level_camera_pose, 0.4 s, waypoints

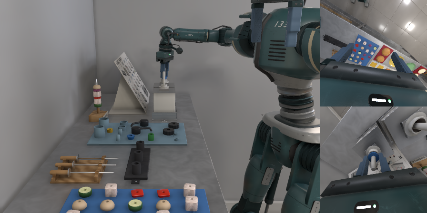R 20 286 1601, -5 100 4, -43 2 -91, 30. L 234 47 684, 0 100 0, 28 0 -96, 110. Base. Camera 1341, 0 27 96, 100 0 0
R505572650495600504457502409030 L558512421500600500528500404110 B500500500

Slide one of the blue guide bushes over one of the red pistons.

R505572650492600505457501410025
